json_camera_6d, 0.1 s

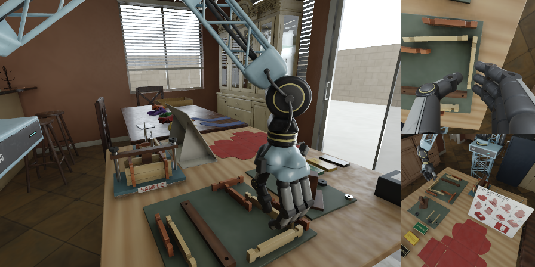R 182 188 491, 3 96 29, 49 24 -84, 23, tips 0 -24 176, 30 22 179, 0 22 178, -30 22 178. Base. Camera 439, -4 -96 -29
{"arm": {"position": [0.182, 0.188, 0.491], "rotation": [0.873, -0.166, 0.460, 0.488, 0.240, -0.839], "gripper": 0.023, "thumb": [0.000, -0.024, 0.176], "index": [0.030, 0.022, 0.179], "middle": [0.000, 0.022, 0.178], "ring": [-0.030, 0.022, 0.178]}, "base": [0.000, 0.000, 0.000]}

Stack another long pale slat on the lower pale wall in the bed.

{"arm": {"position": [0.186, 0.217, 0.495], "rotation": [0.891, -0.161, 0.425, 0.453, 0.237, -0.859], "gripper": 0.023, "thumb": [0.000, -0.024, 0.176], "index": [0.030, 0.022, 0.179], "middle": [0.000, 0.022, 0.178], "ring": [-0.030, 0.022, 0.178]}, "base": [0.000, 0.000, 0.000]}
